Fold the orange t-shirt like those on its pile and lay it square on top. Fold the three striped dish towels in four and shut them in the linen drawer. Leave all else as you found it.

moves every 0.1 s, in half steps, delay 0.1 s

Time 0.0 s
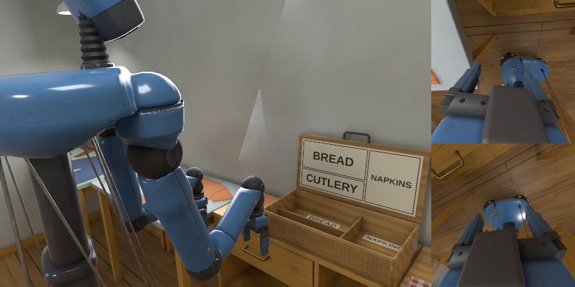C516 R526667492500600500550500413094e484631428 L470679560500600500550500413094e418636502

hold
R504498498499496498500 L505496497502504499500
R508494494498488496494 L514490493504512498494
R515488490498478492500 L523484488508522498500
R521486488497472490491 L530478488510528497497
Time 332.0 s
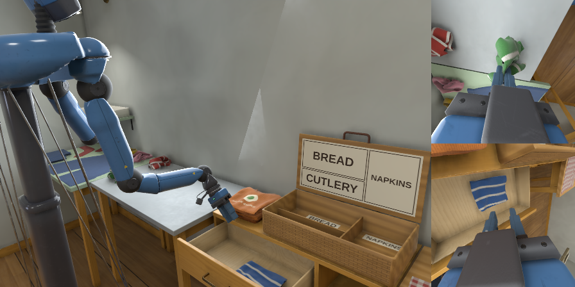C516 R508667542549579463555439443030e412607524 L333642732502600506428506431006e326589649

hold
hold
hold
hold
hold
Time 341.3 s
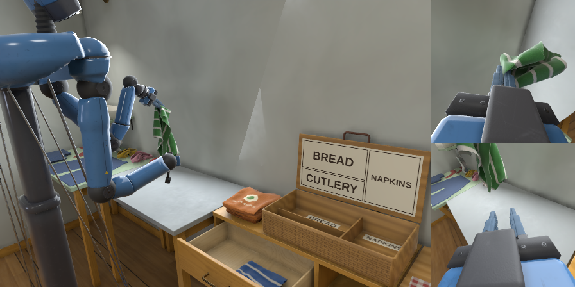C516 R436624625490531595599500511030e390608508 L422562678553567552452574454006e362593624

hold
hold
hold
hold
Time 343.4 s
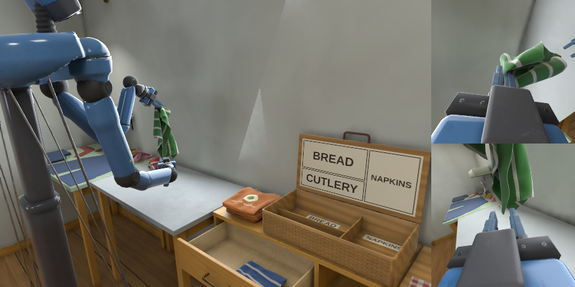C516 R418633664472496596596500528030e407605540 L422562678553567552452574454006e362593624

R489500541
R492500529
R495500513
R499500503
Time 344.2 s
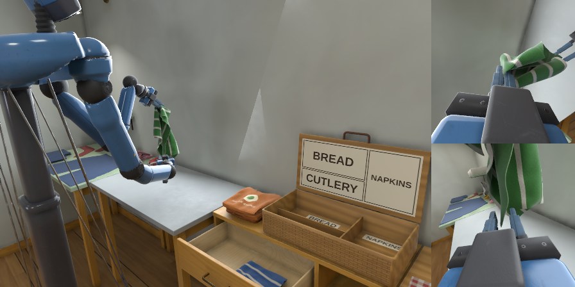C516 R416633672472497596596500528030e408602547 L422562677553567552452574454006e362593624

hold
hold
hold
hold
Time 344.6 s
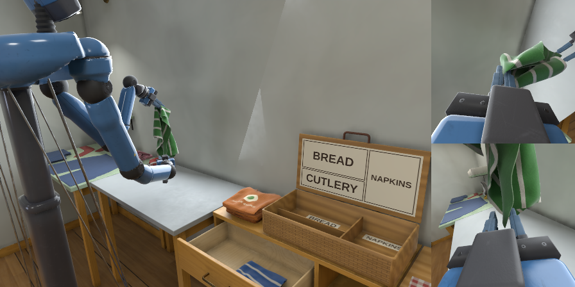C516 R416633672472497596596500528030e408602547 L422562678553567552452574454006e362593624

hold
hold
hold
hold
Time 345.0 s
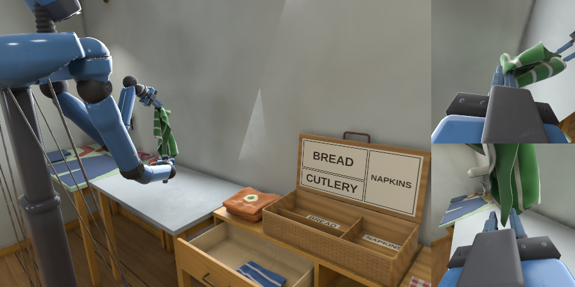C516 R416633672472497596596500528030e408602547 L422562678553567552452574454006e362593624

hold
hold
hold
hold
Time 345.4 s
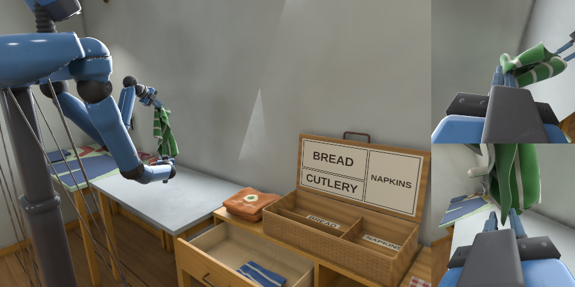C516 R416633672472497596596500528030e408602547 L422562678553567552452574454006e362593624

hold
hold
hold
R500498500500500500485
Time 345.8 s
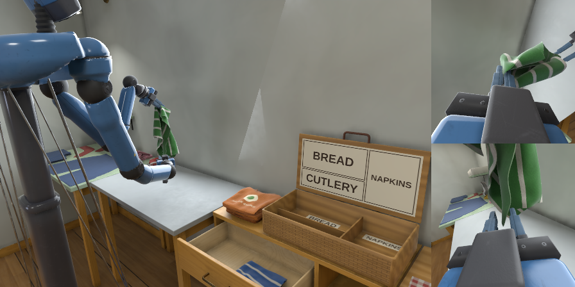C516 R416633672472497596596500528030e408602547 L422562678553567552452574454006e362593624

hold
hold
R499500498
hold
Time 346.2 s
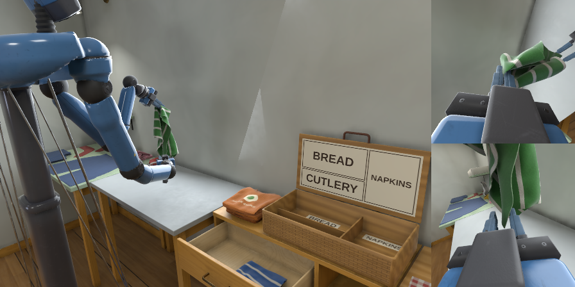C516 R416633672472497596596500528016e408602547 L422562678553567552452574454006e362593624

hold
R500500500500500500493
R500500500500500500493
hold
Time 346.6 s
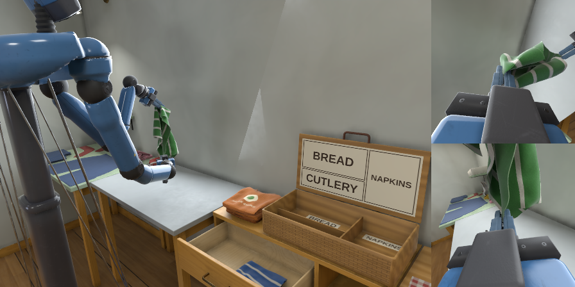C516 R416633672472497596596500528006e408602547 L422562678553567552452574454006e362593624

hold
hold
hold
hold
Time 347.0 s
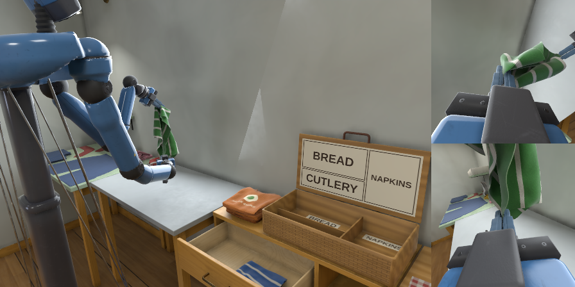C516 R416633672472497596596500528007e408602547 L422562678553567552452574454006e362593624

hold
hold
hold
hold
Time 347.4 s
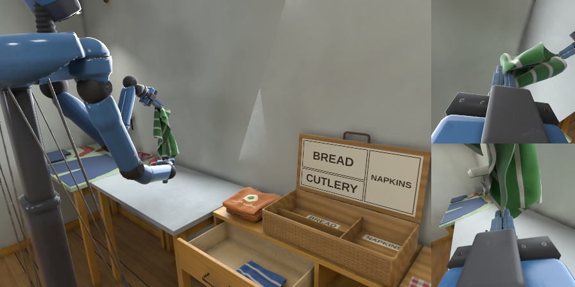C516 R416633672472497596596500528006e408602547 L422562678553567552452574454006e362593624

hold
hold
hold
hold
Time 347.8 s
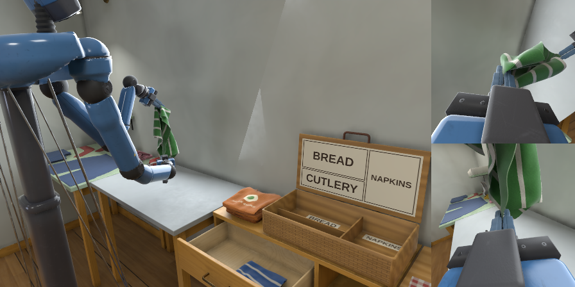C516 R416633672472497596596500528006e408602547 L422562678553567552452574454006e362593624

hold
hold
hold
hold
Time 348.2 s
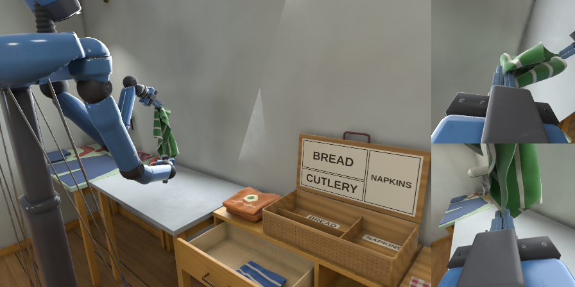C516 R416633672472497596596500528007e408602547 L422562678553567552452574454006e362593624

hold
hold
hold
hold
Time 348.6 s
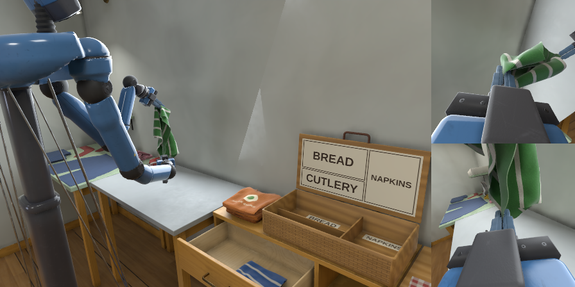C516 R416633672472497596596500528006e408602547 L422562678553567552452574454006e362593624

hold
hold
hold
hold
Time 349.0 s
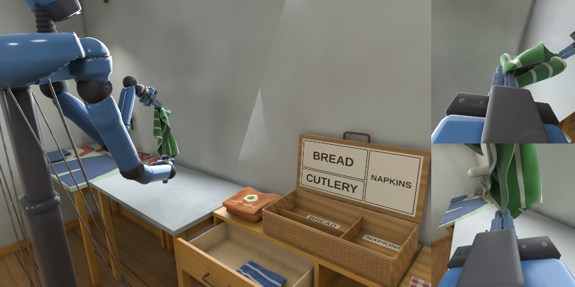C516 R416633672472497596596500528007e408602547 L422562678553567552452574454006e362593624

hold
hold
hold
hold
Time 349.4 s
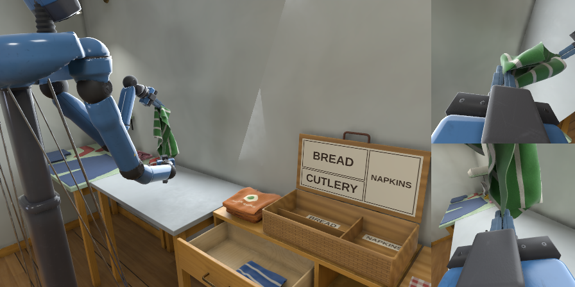C516 R416633672472497596596500528006e408602547 L422562678553567552452574454006e362593624

hold
hold
hold
hold
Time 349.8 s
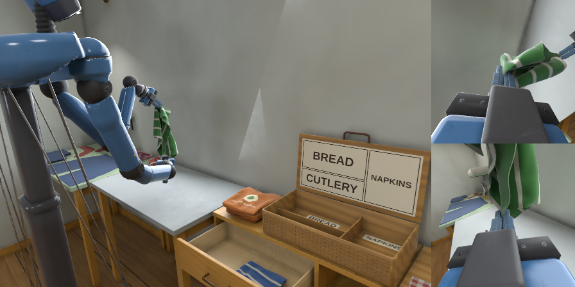C516 R416633672472497596596500528006e408602547 L422562678553567552452574454006e362593624

hold
hold
hold
hold
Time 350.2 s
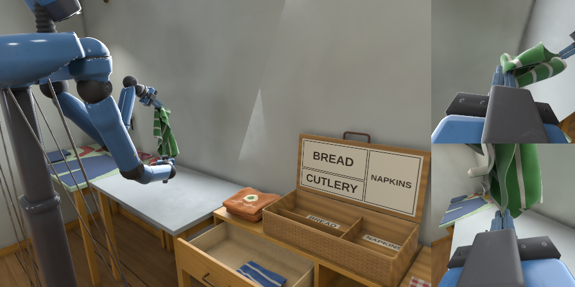C516 R416633672472497596596500528006e408602547 L422562678553567552452574454006e362593624

hold
hold
hold
hold
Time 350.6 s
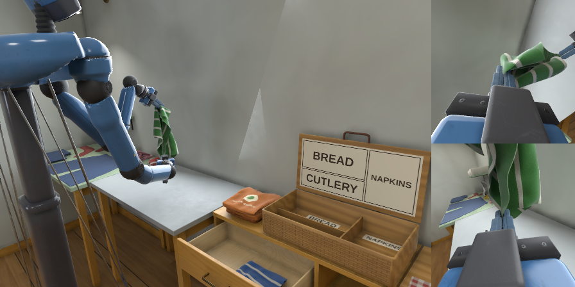C516 R416633672472497596596500528007e408602547 L422562678553567552452574454006e362593624

hold
hold
hold
hold
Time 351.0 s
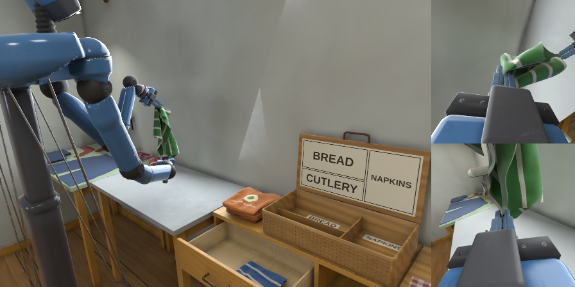C516 R416633672472497596596500528006e408602547 L422562678553567552452574454006e362593624

hold
hold
hold
hold
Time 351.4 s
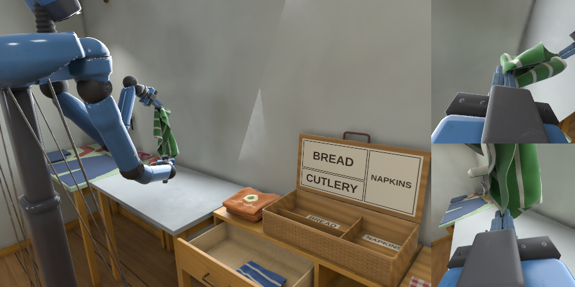C516 R416633672472497596596500528007e408602547 L422562678553567552452574454006e362593624

hold
hold
hold
hold
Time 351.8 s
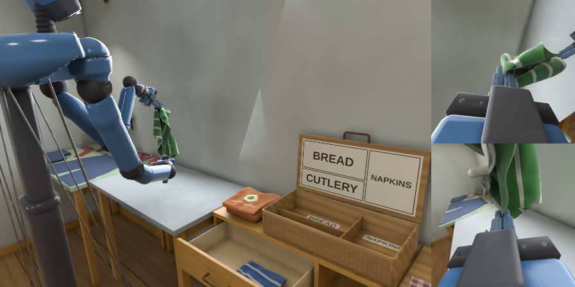C516 R416633672472497596596500528007e408602547 L422562678553567552452574454006e362593624

hold
hold
hold
hold
hold
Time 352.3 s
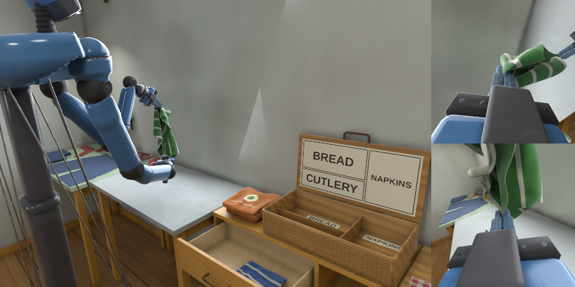C516 R416633672472497596596500528006e408602547 L422562678553567552452574454006e362593624

hold
hold
hold
hold
